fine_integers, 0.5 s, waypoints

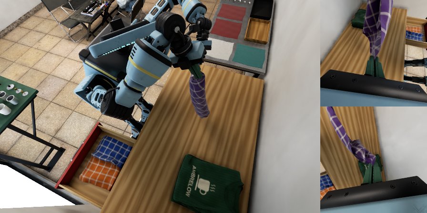R 531 -135 1394, 50 8 -86, 86 3 51, 2. L 481 181 1150, 22 -70 -68, -98 -14 -17, 2. Base. Camera 588 -547 1852, -25 44 -86, 91 41 -5
53142,-13496,139412,18911,20005,6007,188,48131,18057,114980,18755,-17572,9720,205,0,0,0

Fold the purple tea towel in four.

51447,-16432,135759,19204,20354,5978,29,47961,21290,119577,19410,-20067,8601,413,2,7,-2
